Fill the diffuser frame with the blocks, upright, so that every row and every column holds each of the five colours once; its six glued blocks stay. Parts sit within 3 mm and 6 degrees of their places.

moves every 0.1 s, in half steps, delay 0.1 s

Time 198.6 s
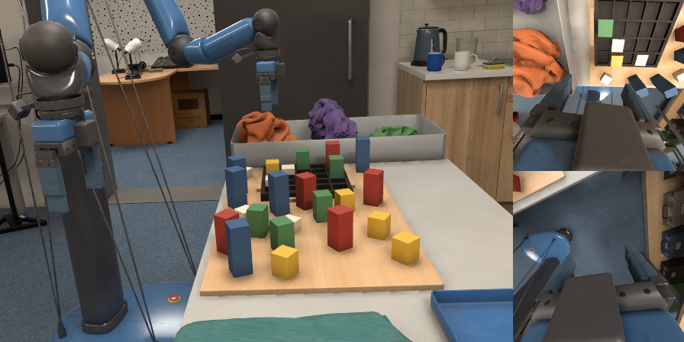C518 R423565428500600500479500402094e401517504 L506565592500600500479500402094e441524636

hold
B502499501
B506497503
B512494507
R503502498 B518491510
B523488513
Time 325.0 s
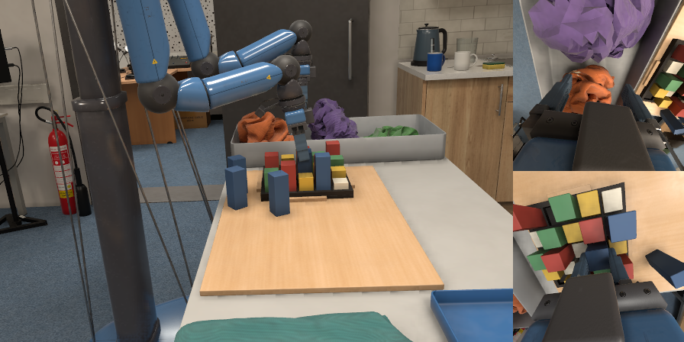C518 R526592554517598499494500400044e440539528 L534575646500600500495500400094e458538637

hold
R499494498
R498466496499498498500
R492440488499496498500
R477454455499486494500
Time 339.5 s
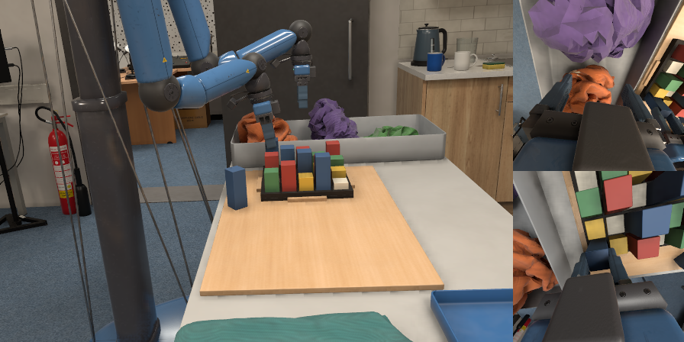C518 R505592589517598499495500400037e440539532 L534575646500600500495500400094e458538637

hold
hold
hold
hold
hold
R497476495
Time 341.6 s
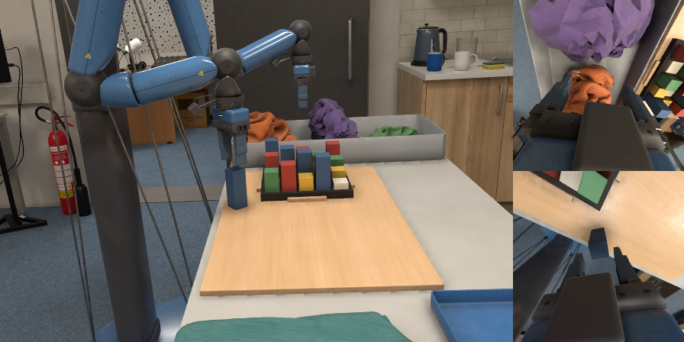C518 R480585531500600501557500418055e401533523 L534575646500600500495500400094e458538637

hold
R500500500
hold
R499506498
R500516500
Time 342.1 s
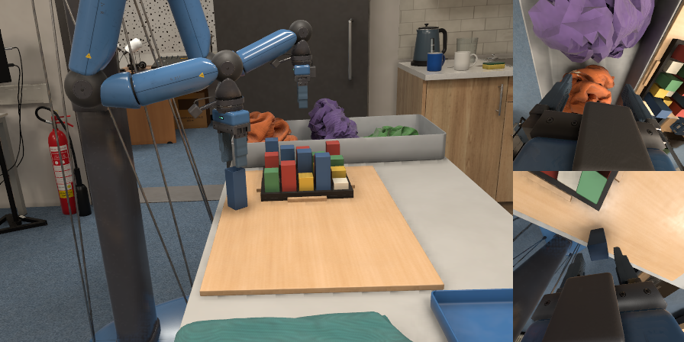C518 R480586531500600500557500418055e401533523 L534575646500600500495500400094e458538637

R500528500
R500542500
R500536500
R500516500
hold
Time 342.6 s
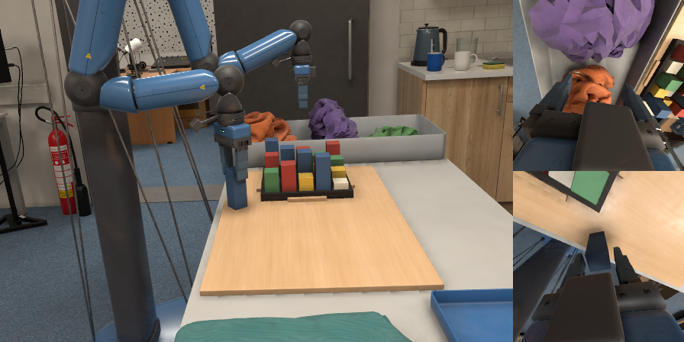C518 R480595531500600500557500418055e401533523 L534575646500600500495500400094e458538637

hold
R498500501500498500460
R500500500500498500460
R500498500500500500460
hold
R500500500500500500460
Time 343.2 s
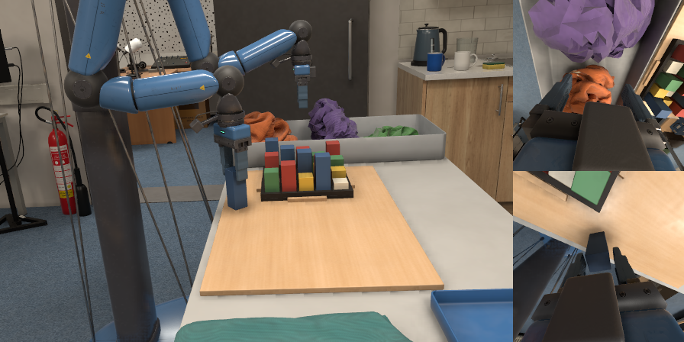C518 R480595531500600500558500418045e401533523 L534575646500600500495500400094e458538637

R500500500500500500490
R500494500500500500490
R503464501500500500490
R506432504500498500500
R521412512501492497500
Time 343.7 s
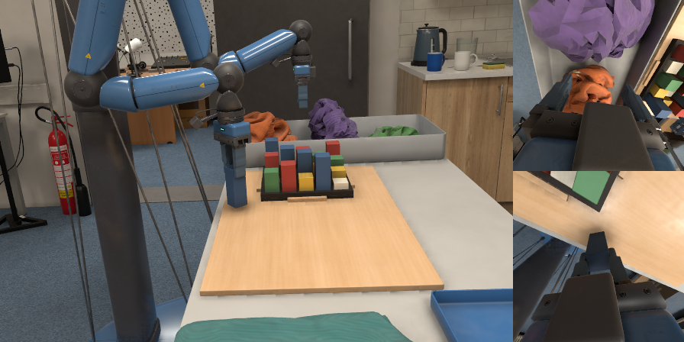C518 R480591531500600500558500418037e401533523 L534575646500600500495500400094e458538637

R538406524502486495500
R559418537502480490500
R577436546500474487500
R587452554502468486500
R591466557503466488500
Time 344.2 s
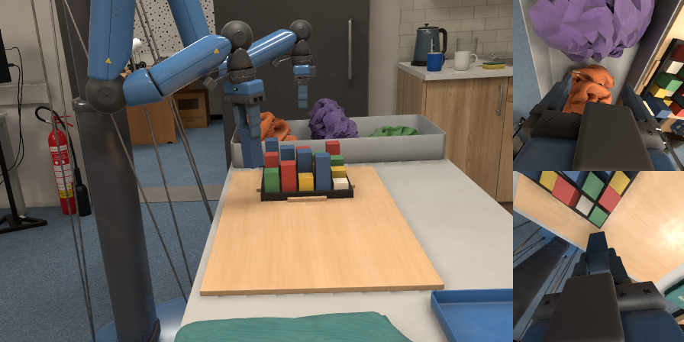C518 R493569539508600501570495428037e415537522 L534575646500600500495500400094e458538637

R593478558500466491500
R594486560498466492500
R592492561498466496500
R591498559496466502500
R591500559494464505500
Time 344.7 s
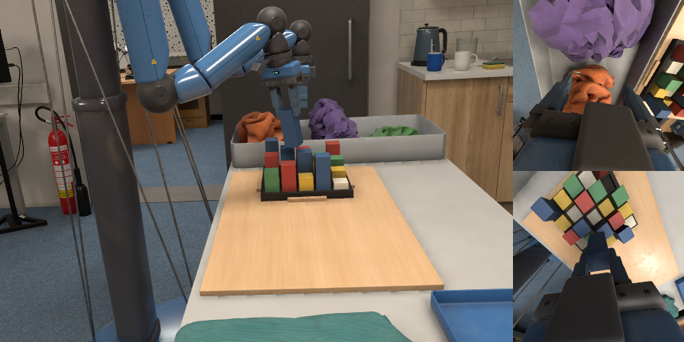C518 R519563556514599504589490455037e442539529 L534575646500600500495500400094e458538637

R591502557493464510500
R588506556494466511500
R584510553494468511500
R563514541495474509500
R536518525498484505500
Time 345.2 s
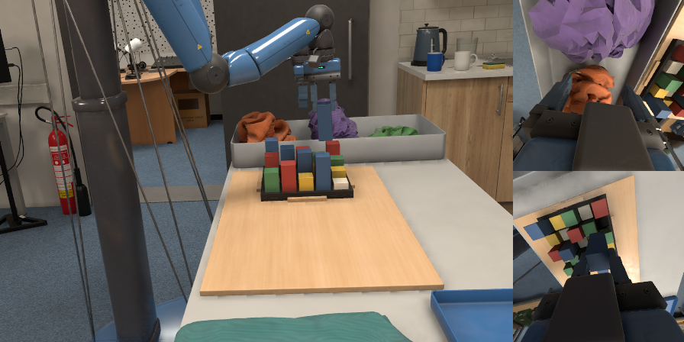C518 R544565572503600501599497487037e472530542 L535575646500600500495500400094e458538637

R515518508499494503500
R502514499
R499508498
hold
hold
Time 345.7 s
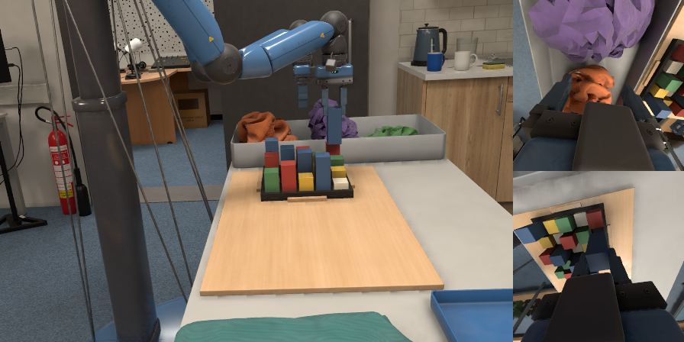C518 R549569575500600500600500495037e477527545 L534575646500600500495500400094e458538637

R500538500
R501576502
R500588500
R500582500
R497564499
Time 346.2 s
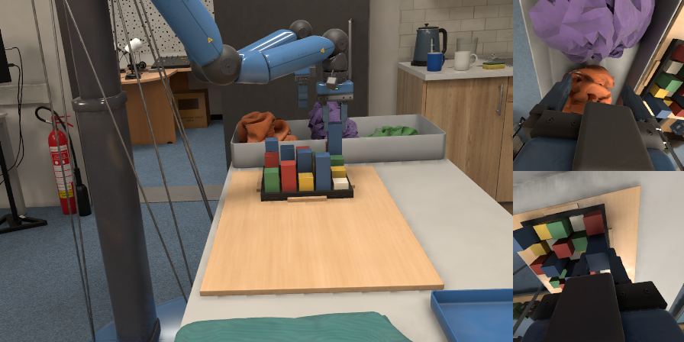C518 R549582575499600500600501494037e476528544 L535575646500600500495500400094e458538637

R497540499
R500518500
R500506500
hold
hold
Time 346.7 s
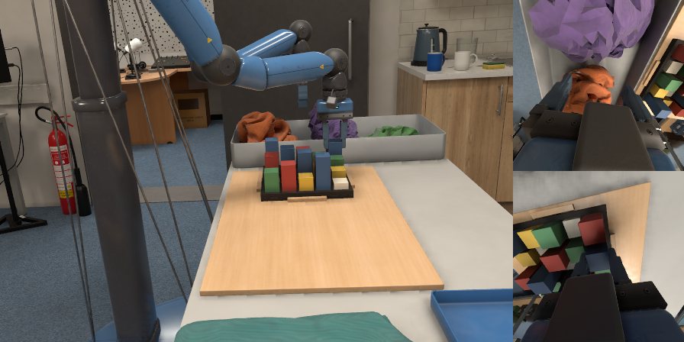C518 R549592575500600500600500494037e476528544 L534575646500600500495500400094e458538637

R500502500500500500518
hold
hold
hold
R500494500
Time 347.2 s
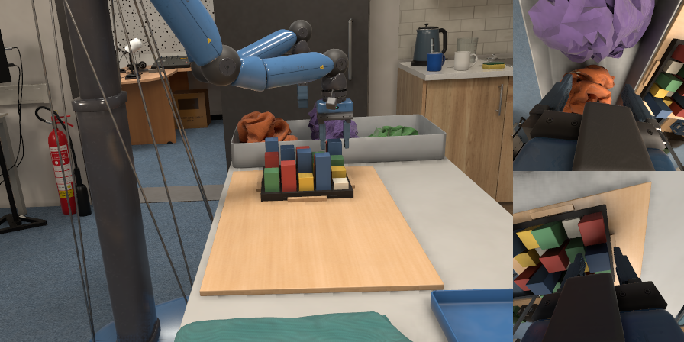C518 R549593575500600500600500494055e476528544 L534575646500600500495500400094e458538637

R498470501
R497446499
R499446494499500498500
R499458487499500498500
R497466479499500498500
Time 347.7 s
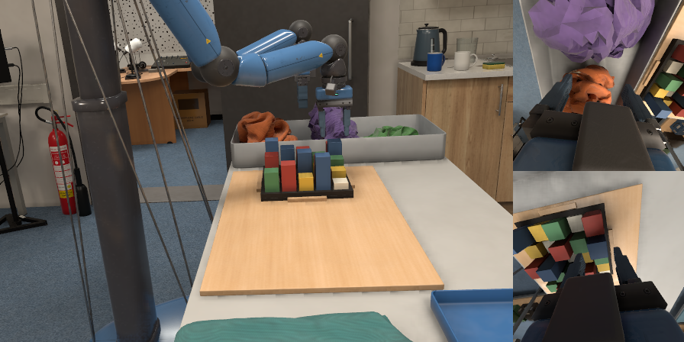C518 R549583574501600500600499494055e475528544 L534575646500600500495500400094e458538637

R497466470501500497500
R497468460500500496500
R493472448
R492476435499500498500
R491478425499500498500
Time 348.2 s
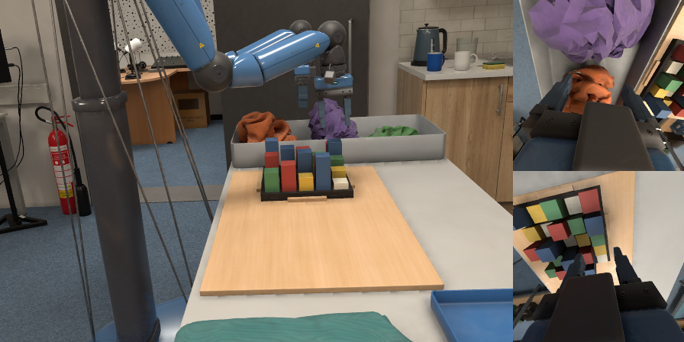C518 R548574563504600500600496494055e472531539 L534575646500600500495500400094e458538637

R491480414498500496500
R489484410
R490488421499500498500
R491492434499500498500
R494496439
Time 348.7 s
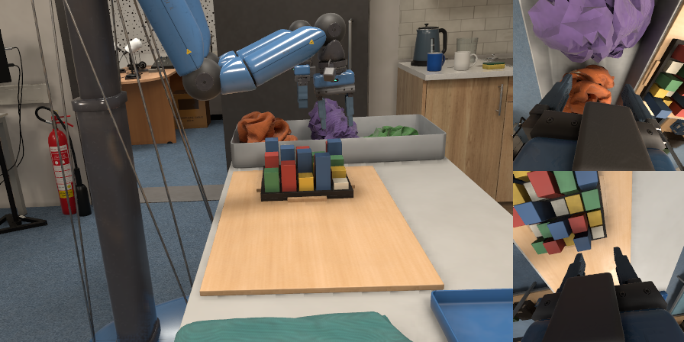C518 R545569541507600500600493494055e466534531 L534575646500600500495500400094e458538637

R495496441499500498500
R493496437
R490498432499500498500
R490500430
R492500435499500498500
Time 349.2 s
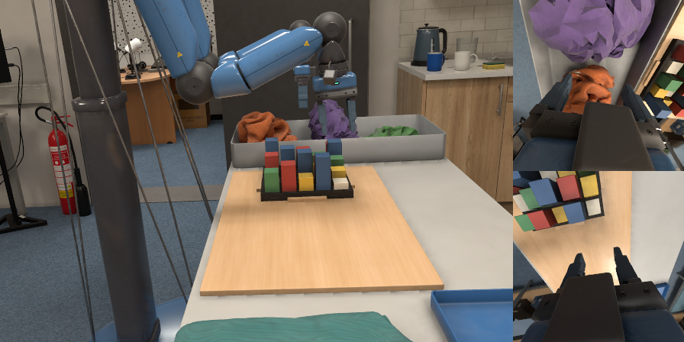C518 R543569522508600500600492495055e463535526 L534575646500600500495500400094e458538637

R495500460
R499500487
hold
hold
hold
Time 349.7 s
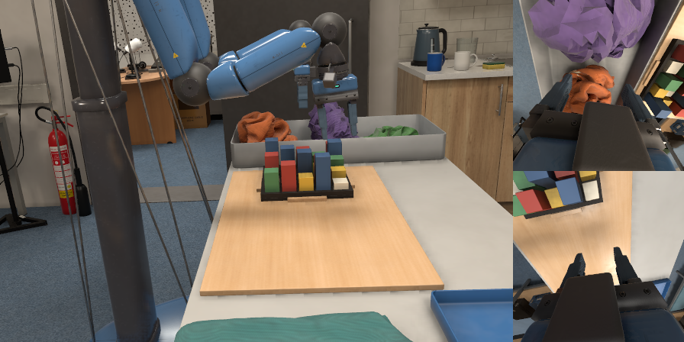C518 R542569515509600499599491495055e462535524 L534575646500600500495500400094e458538637

hold
hold
hold
hold
hold
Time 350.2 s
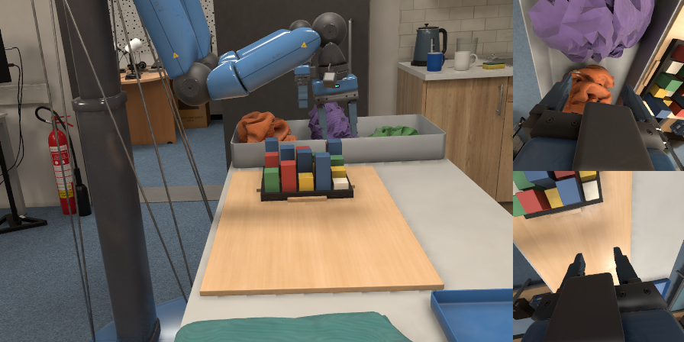C518 R542569515509600499599491495055e462535524 L534575646500600500495500400094e458538637

hold
hold
hold
hold
hold
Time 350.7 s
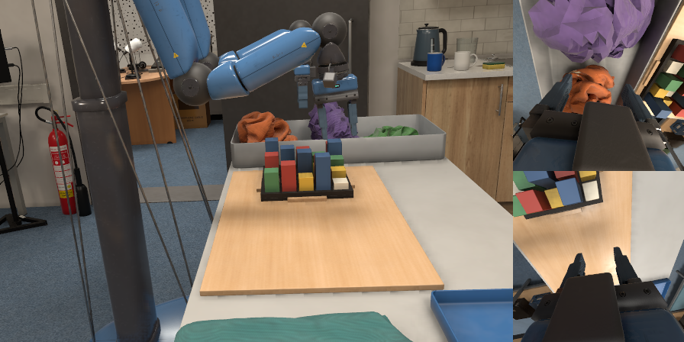C518 R542569515509600499599491495055e462535524 L534575646500600500495500400094e458538637

done
